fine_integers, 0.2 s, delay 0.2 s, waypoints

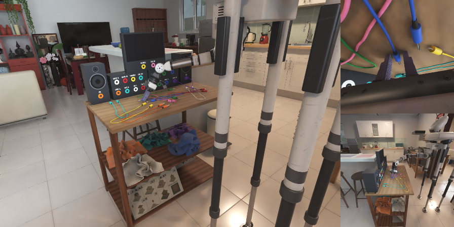R 782 142 816, 20 49 -85, -93 37 -1, 26. Base. Camera -313 671 1209, 77 -51 -39, -57 -82 -5
78167,14191,81556,-14810,21891,4197,2617,0,0,0

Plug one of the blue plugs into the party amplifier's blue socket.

78232,14306,81488,-14784,21838,4103,21,-37,-35,-2
